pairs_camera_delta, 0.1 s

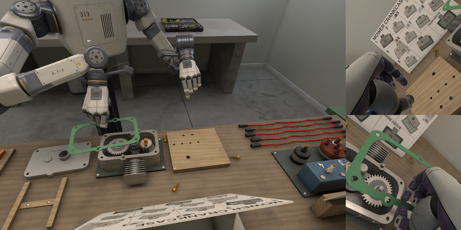R -239 30 654, -8 72 69, 10 69 -72, 0, tips 17 35 106, 19 56 108, 6 44 68, -10 41 61, -21 41 55. L 60 -75 728, 16 92 36, 3 -37 93, 9, tips 15 -30 124, 15 -64 125, 6 -44 74, -10 -40 66, -21 -39 59. Base. Camera 604, 3 -77 -63

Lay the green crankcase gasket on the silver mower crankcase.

R: position x=+35 y=-11 z=+15 rotation rx=+0.2 ry=+2.5 rz=+2.5 grip=-1 thumb thumb_x=+0 thumb_y=+2 thumb_z=-1 index index_x=+0 index_y=-1 index_z=-1 middle middle_x=+0 middle_y=+0 middle_z=+1 ring ring_x=+0 ring_y=+0 ring_z=+0 little little_x=+1 little_y=-1 little_z=+1 | L: position x=+0 y=+0 z=+0 rotation rx=-0.1 ry=+0.0 rz=+0.1 grip=-1 thumb thumb_x=+0 thumb_y=+1 thumb_z=+0 index index_x=+0 index_y=+0 index_z=+0 middle middle_x=+0 middle_y=+0 middle_z=+0 ring ring_x=+0 ring_y=+0 ring_z=+0 little little_x=+0 little_y=+0 little_z=+0 | base forward=+0 left=+0 turn_left=+0.0
